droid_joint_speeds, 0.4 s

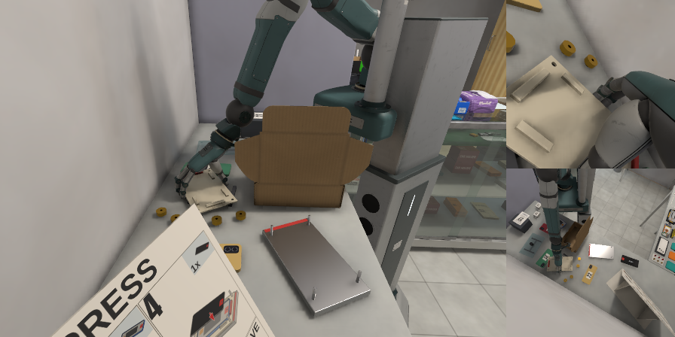R joints -80 51 106 -15 -5, 144 575 13, 5 2 -100, 10 99 3, 96, tips 13 -20 119, 22 108 121, 3 109 121. Torso joints 721. Base. Camera -487 826 452, 73 -48 -49, -55 -84 1

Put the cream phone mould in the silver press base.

[0.00, -0.02, 0.01, 0.01, 0.00, 0.00, 0.000, 0.000, 0.000, 0.000, 0.000, 0.000, 0.000, 0.000, 0.000, 0.000, 0.000, 0.000, 0.000]
